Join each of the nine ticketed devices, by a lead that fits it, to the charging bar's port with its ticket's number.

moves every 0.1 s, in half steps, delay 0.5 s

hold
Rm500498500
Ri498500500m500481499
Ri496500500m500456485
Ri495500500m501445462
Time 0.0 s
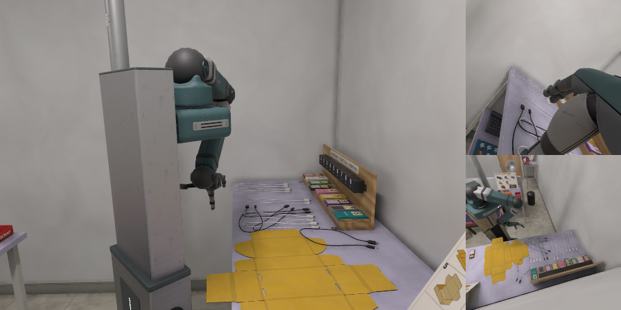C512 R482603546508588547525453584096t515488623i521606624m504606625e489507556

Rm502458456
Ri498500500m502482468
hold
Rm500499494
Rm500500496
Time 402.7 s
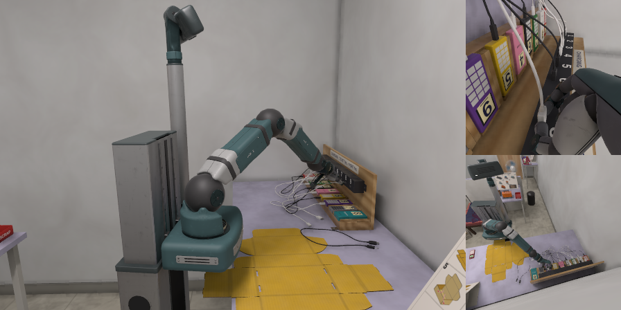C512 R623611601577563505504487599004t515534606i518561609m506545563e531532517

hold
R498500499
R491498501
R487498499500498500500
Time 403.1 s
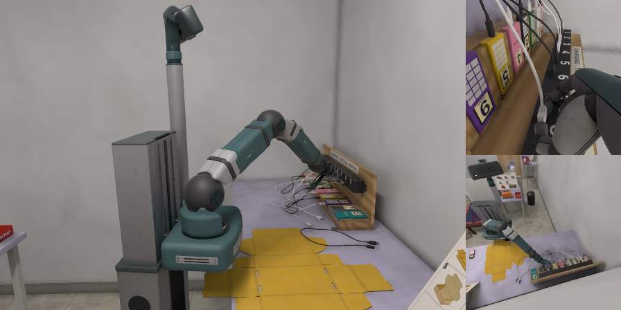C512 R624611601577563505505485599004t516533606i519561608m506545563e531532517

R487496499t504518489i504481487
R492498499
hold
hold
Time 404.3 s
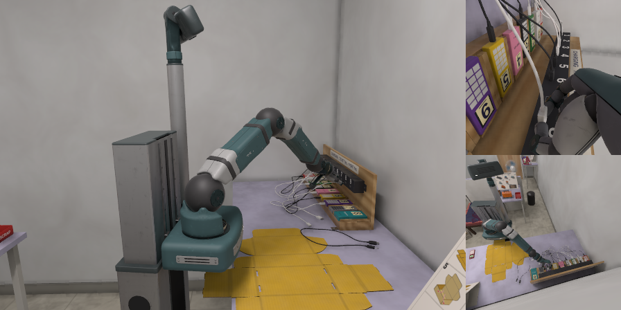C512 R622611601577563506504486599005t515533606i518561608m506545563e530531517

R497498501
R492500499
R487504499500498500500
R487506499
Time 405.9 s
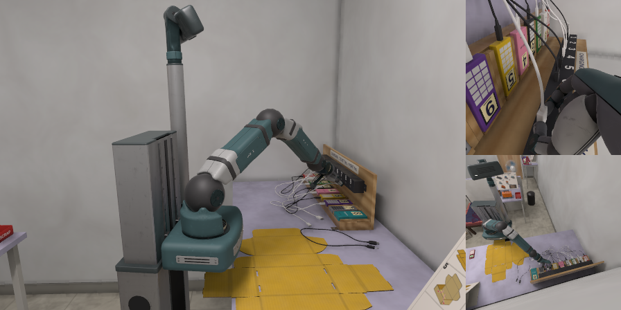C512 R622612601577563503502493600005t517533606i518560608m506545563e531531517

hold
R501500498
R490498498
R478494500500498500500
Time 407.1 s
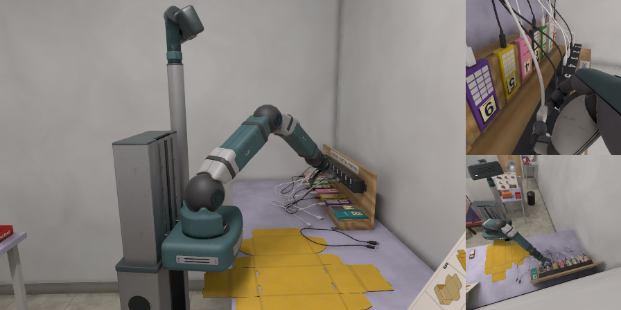C512 R618607601578563503497500600005t518533606i518560608m506545563e528528516

hold
hold
R507514499
R515528500
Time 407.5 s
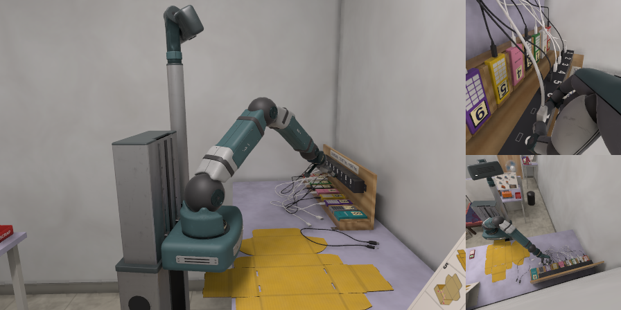C512 R613602601578563504495500600005t518533606i518560608m506545563e524522514

R522540498499500497500
R526540500500500496500
R526528500499502497500
R526514500
R522504500500502500500
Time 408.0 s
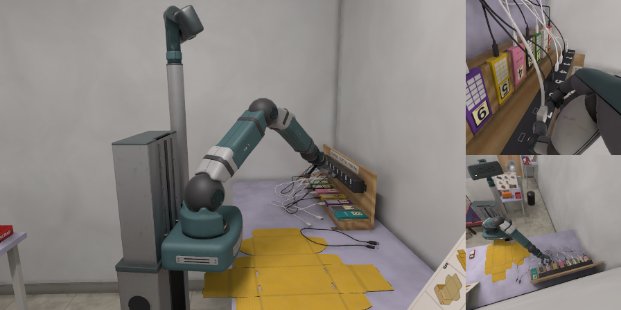C512 R614604601578563504495500600005t518533606i518560608m506545563e525522514

R518500499
hold
R503500499
R500500500
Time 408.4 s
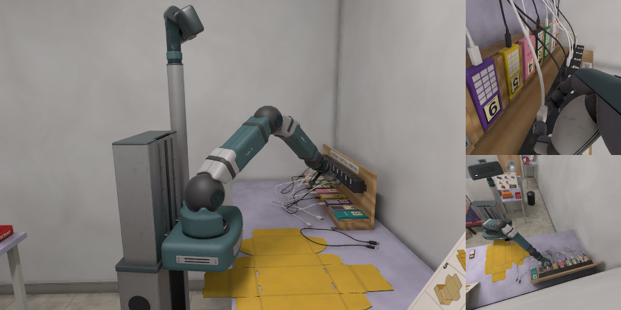C512 R620611601579562502496501600005t518533606i518560608m506545563e529529516

hold
hold
R506498500503500499500
R513498501503502499500
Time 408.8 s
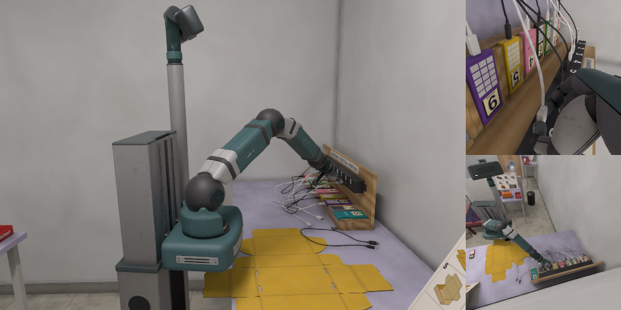C512 R623611601579562502497501600005t518533606i518560608m506545563e530531517

R513500499
R512500498
hold
R506500500500500500500
hold
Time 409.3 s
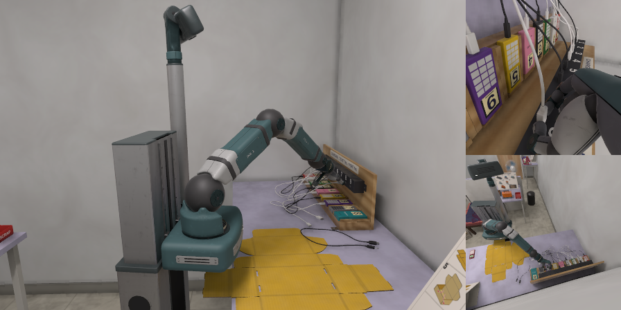C512 R624611601579561502498500600005t518533606i518560608m506545563e531532517

R507500499
hold
R510500497496498498500
R512500498493496497500
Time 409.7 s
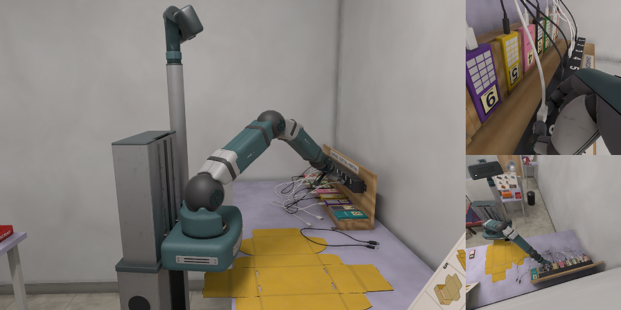C512 R625611601579561501498500600005t518533606i518560608m506545563e531533517

R512500498t500519490
hold
hold
R503500499
hold
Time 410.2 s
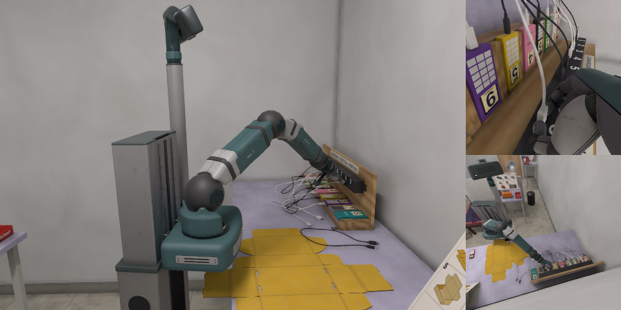C512 R625611601579561501498501600005t518533606i518561607m506545563e532533517

R490500498500498500500
R475500498
R458502496502496501500
R450504495501498503500
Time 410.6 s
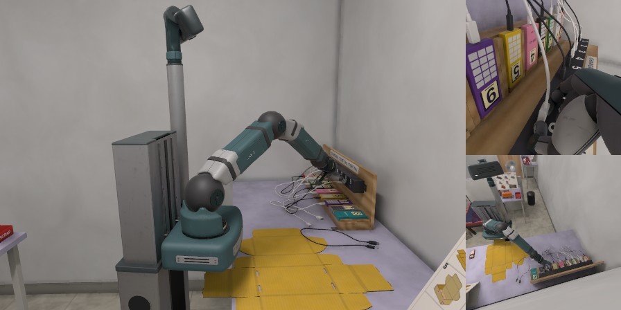C512 R626611601580560501497504600004t517534606i518561607m506545563e532533517

R441516480503500510500
R429526467502504516500
R423532460501506518500
R425536456501506518500
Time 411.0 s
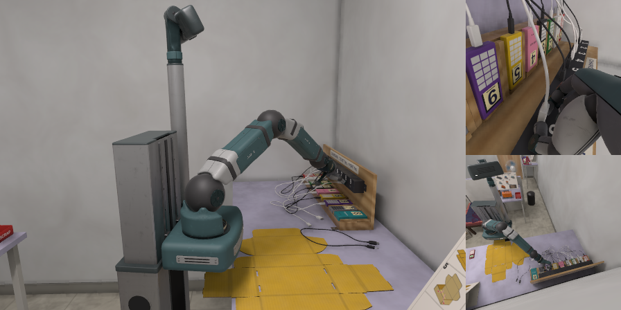C512 R624611600580560501496504600004t516533606i518560608m506545563e531532517

R433544453503508519500
R444550453502510520500
R458558455501512520500
R471562456501514520500
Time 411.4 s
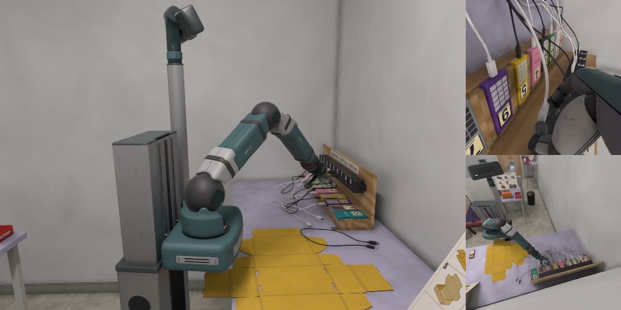C512 R611614596576565502496501600004t516533606i518560608m506545563e526524515

R479566457501516520500
R486564460501516518500
R494558467501516518500
R503546477502516516500
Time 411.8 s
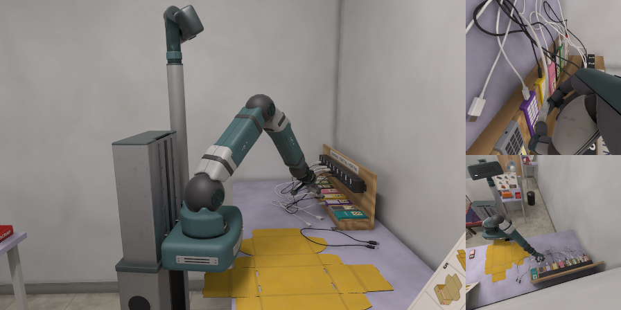C512 R596624587567574500502499600004t516533606i518560608m506545563e522519513

R507536483504518517500
R509526489504522521500
R508518490508530527500
R507510494512538533500
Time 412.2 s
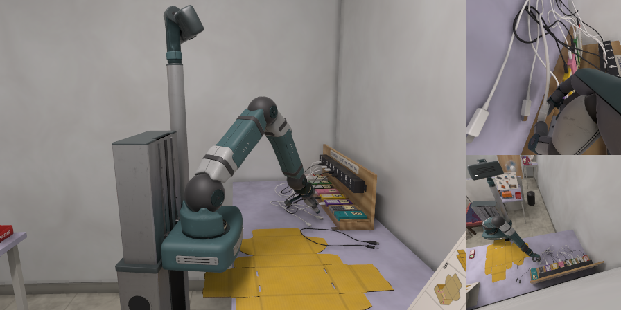C512 R590638577555583494513499599004t516533606i518560608m506545563e525522513

R503506497516544535500
R501506498517544533500
R499506497515538526500
R499506497513532521500
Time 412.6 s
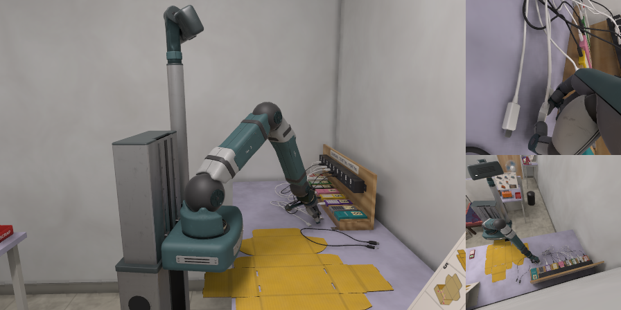C512 R591647573542590489527499596004t516533606i518560608m506545563e528526514

R499506497508520512500
hold
R496508498
hold
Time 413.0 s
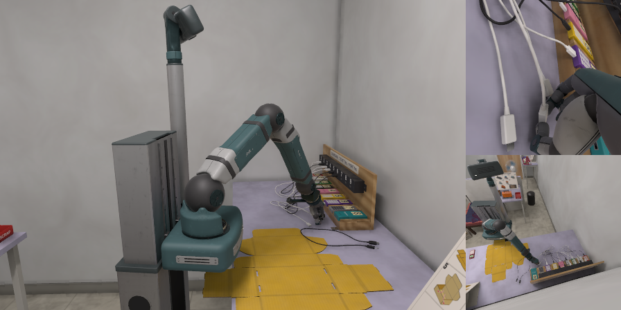C512 R591648573516598491555499584003t514534605i518560607m506545563e530527514

Rt504514493i503485491
Rt501505498i501494497
Rt500499500i500501500
Rt500497500i499503500
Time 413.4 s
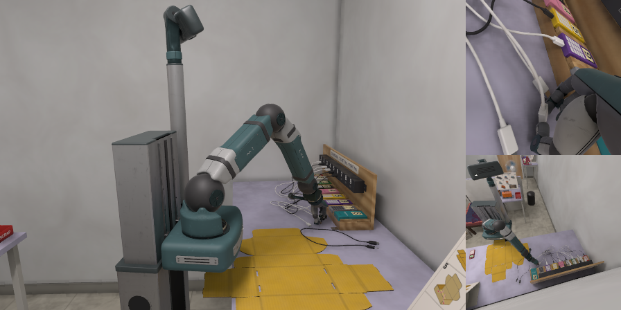C512 R591648573506600496567499574003t514534605i518560607m506545563e530527513

Rt499496501i499503500
hold
Rt500498500
Rt500500499
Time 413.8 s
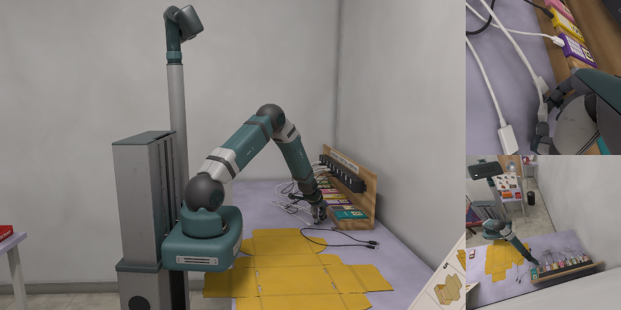C512 R590648573506600496567499574003t514534605i519560607m506545563e530527513

hold
Ri500502501
hold
hold
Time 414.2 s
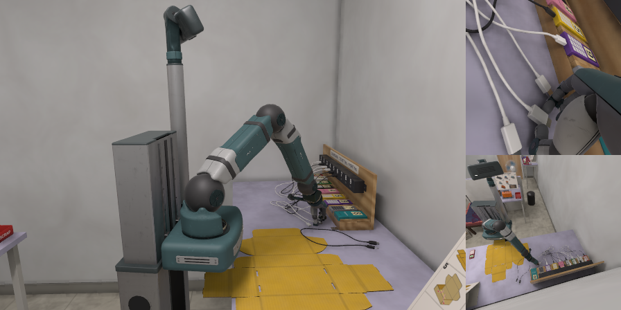C512 R590649573505600496567499574009t514530606i518563607m506545563e531527513

R500498500t501498501i499504501m500499504
R500496500t503497501i499505501m500498507
R500496500498498499500m500498507
R497496501498496499500i500501500m500500506
R493498506495490496500i500499499m500501505
R489500511494484493500
R490504509494486493500i500499500
R493506506498490495500t501500500
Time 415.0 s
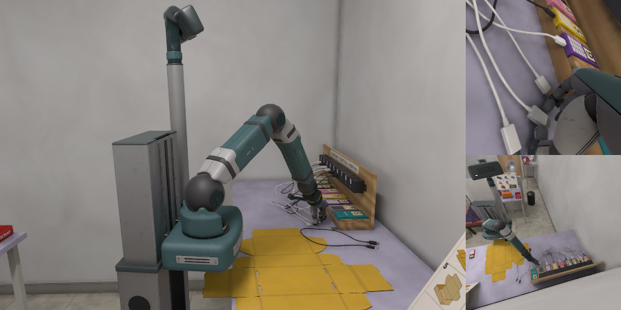C512 R590648573506600496567499574012t515529606i517567608m506543566e530527513

R495506502
hold
hold
hold
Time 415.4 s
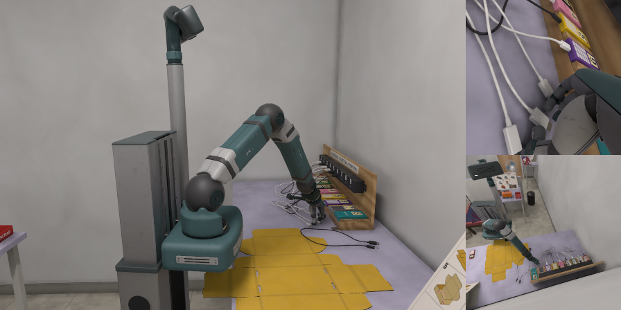C512 R589648574509599493561500579014t517527606i517568607m506543573e530527514

R500502500t501505500i501495500
hold
Rt500504500
Ri500496500
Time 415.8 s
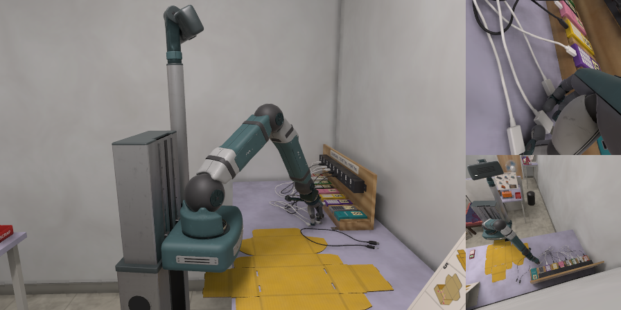C512 R588649575512599493558499581013t517527606i517567608m506544574e529527514

Rt500501500i500496501
R500500500t500497500i499500500
Rt500502498i500497498m500500499
Rt501508496i502493496m500500497
Rt501511495i502490495
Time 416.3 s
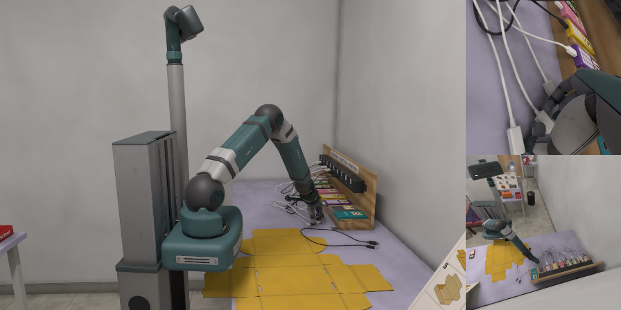C512 R588649575512599493558499581007t518531606i518563607m506544574e529527515

Rt501509496m500500497
Rt501511495i502489495m500500497
Rm500500497
Rt501511495m500500497
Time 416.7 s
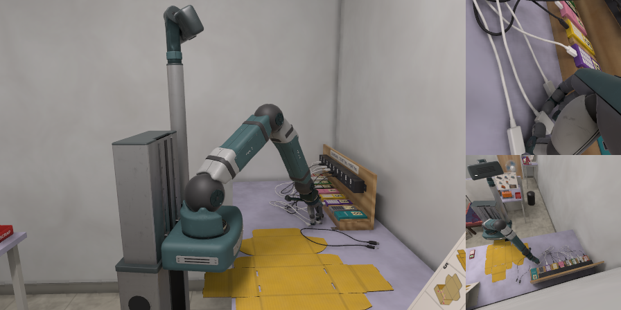C512 R588649575511599493558499581006t518531606i518561607m506544573e529527515

Rm500500497
hold
R501500498497494497500m500500497
R503500497492482488500
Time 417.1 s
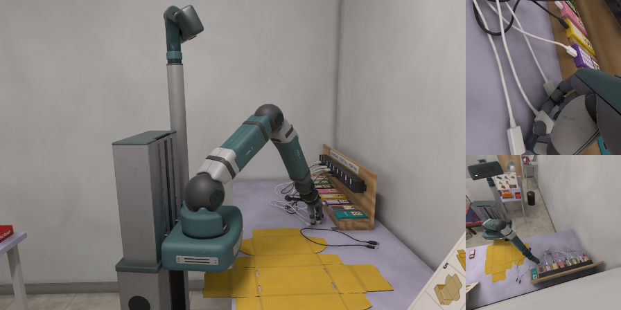C512 R588649575511599493558499581005t518532606i519560607m506544569e529527515

R506502496488470478500
R508502497487462469500m500501498
R509502495485458463500
R509502493486458460500
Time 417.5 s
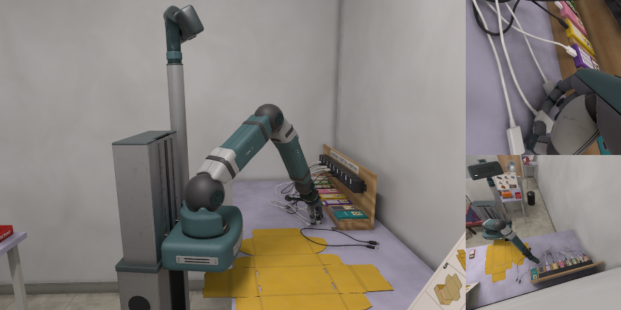C512 R588649575512599493558499582005t518533606i520560607m507544566e529527515

R509504493488460456500
R509504495491464453500
R506504496493470454500
R504504495495476459500
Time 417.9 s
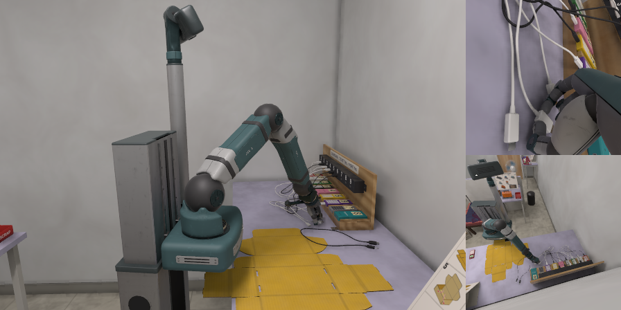C512 R590648574532594489537498593005t518533606i520560607m507544563e529527515

R502504496497484471500
hold
hold
Rt501509496i500491496
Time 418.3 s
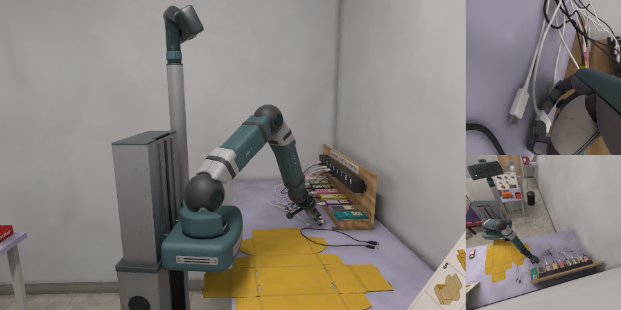C512 R593647574563578495509499600005t518533606i520560607m507545562e529528516

R501504498500500500500t501503499i500496499
Rt500499500i500501500
Rt500498500
R503504499501502503500
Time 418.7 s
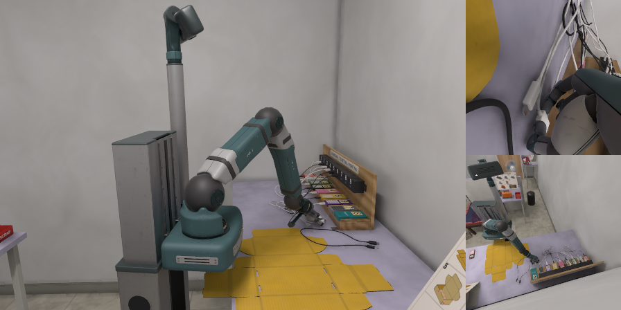C512 R593647574575566501499500600005t518533606i520560607m507545562e530530517

hold
hold
R501502498499500502500i498501501m500499511
Rt501508497i500494498m500499510
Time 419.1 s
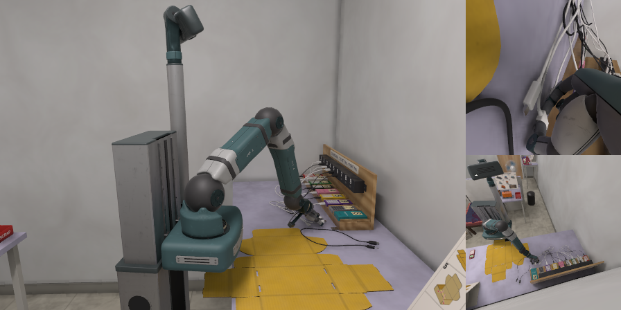C512 R593647574575566501499500600006t518532606i519561607m507545562e530530517

R501500498t502515493i502487493m500500505
Rt502519490i503483490m500500497
Rm500500497
Rt502519490i501482490m500500497
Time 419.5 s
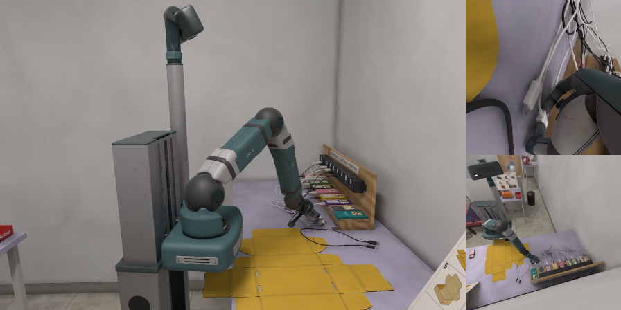C512 R593647574575566501500499600007t518531606i519561607m507545563e530530517

R500498500i502482489m500500497
R500480500
R502456501t503519489m500500497
R503432508
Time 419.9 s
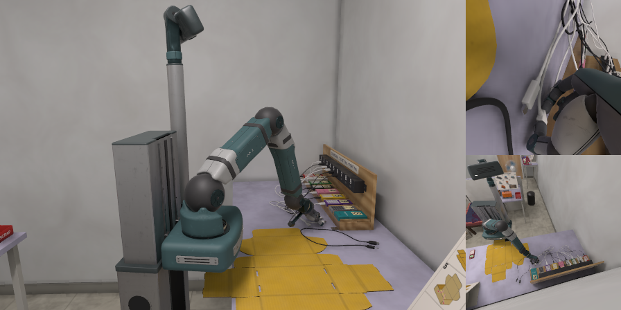C512 R593647573574567500500500600004t517533606i520560607m507544569e530530517

R508418518
R515412538502498501500m500501498
R518412555502496501500
R518414561
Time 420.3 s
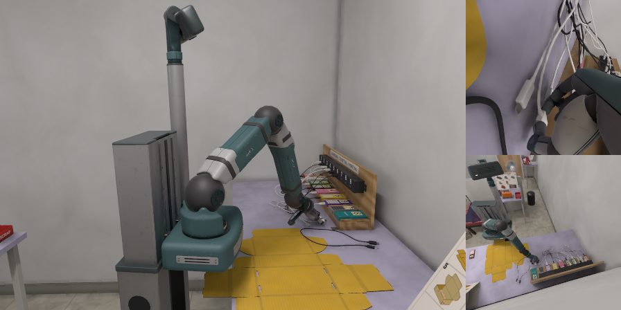C512 R593644574574567500500500600004t517533607i519560608m507544566e529529516

R517416563502496501500
R517414565503496499500
R517418563503496499500
R531434556
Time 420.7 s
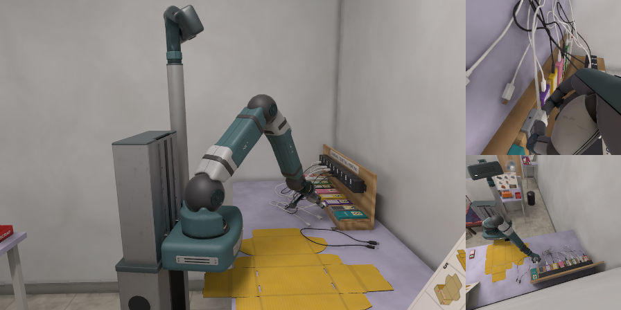C512 R596627580574567502499499600005t518533607i518560608m507544563e524519512

R545456542
R551482523500504500500
R545500507502504501500
R525506502
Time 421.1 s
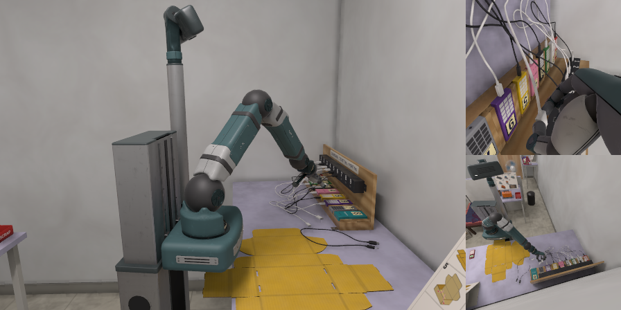C512 R600608593574567505496498600005t518533607i518560608m507545562e520516511

hold
R501500498500500500500
hold
hold
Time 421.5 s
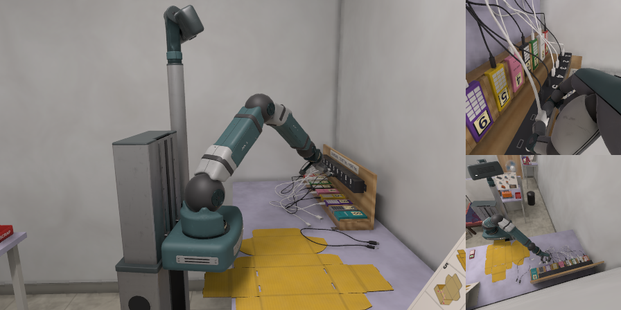C512 R609601601574567504497498600005t518533607i518560608m507545562e522519513

R504514500498502504500
R512530503497502507500
R520542504494504508500
R523544503494504510500
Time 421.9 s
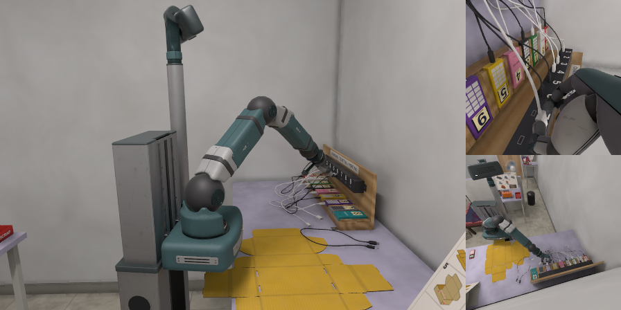C512 R611601601574567503498497600005t518533607i518560608m507545562e523521514

R523530501497504507500
R523514501498504504500t501519488
R522504500
R520502499500502500500
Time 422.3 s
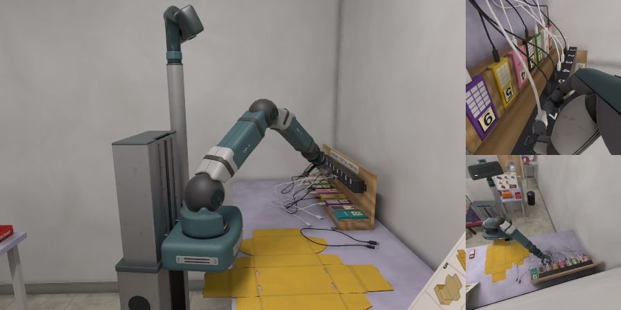C512 R613606601572570501500499600005t518533607i518560608m507545562e525523515

hold
R504498500
hold
hold
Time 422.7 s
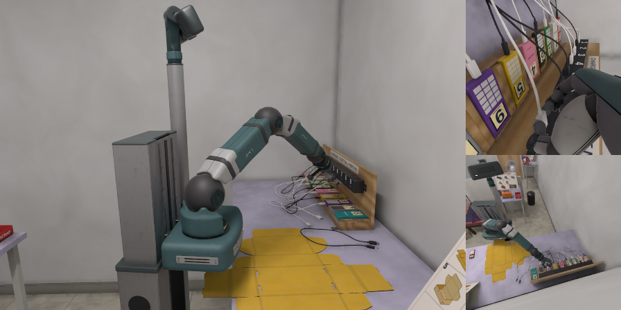C512 R618611601568573497503502600005t518533607i518560608m507545562e529530517

R504500500
R511500500500502500500
R513500499
R511500500
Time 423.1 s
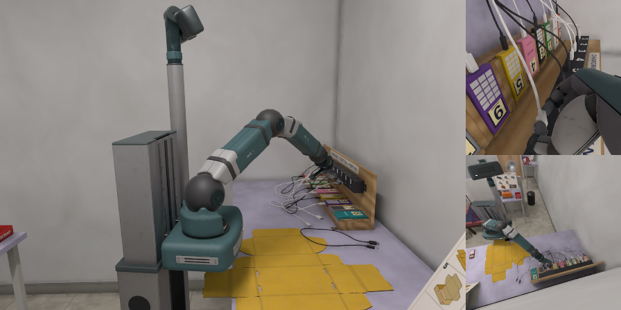C512 R620611601568573496503502600005t518533607i518560608m507545562e530532517

hold
hold
R504500500507504499500
R504500500512506498500
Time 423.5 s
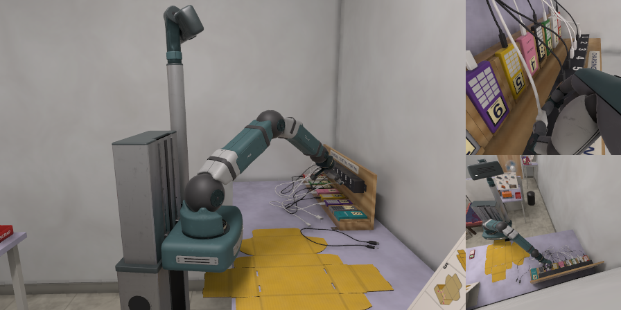C512 R622612601568573496504502600005t518533607i518560608m507545562e531533518

R504500500509504499500
hold
hold
R504500500493498501500
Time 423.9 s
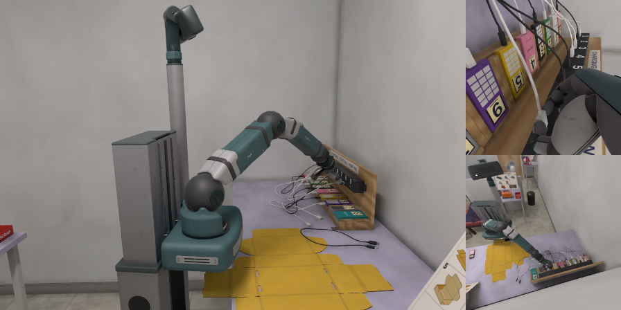C512 R622612601568573496504501600005t518533607i518560608m507545562e531533518

R505500498487494501500
R505500498485492500500
R505500498487492501500
hold
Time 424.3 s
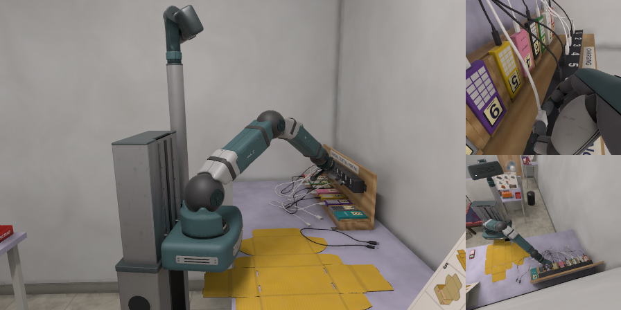C512 R622612601569573498507496600005t518533607i518560608m507545562e531533517

hold
R504500500500500500500
hold
Rt500519489i504482488
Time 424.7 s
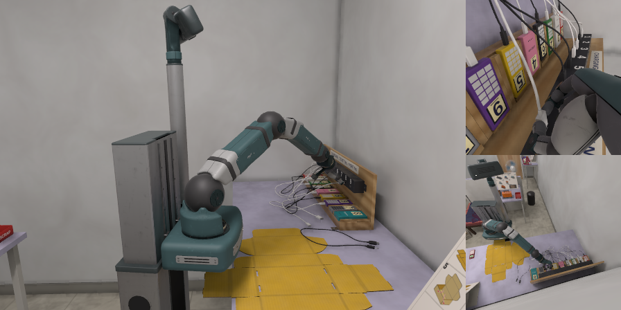C512 R622611601568573495502505600005t518533607i518560608m507545562e532534518

R504502500504502500500
R507504499509506499500
R507502499
hold
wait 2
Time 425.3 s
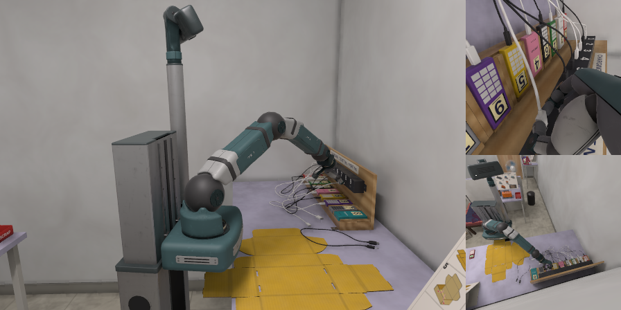C512 R622612601568573494501507600005t518533607i518560608m507545562e532534518

Rt500522486i504479486
R509500499498500499500t501524484i505477484
Rt501525483i505477483
R511500500
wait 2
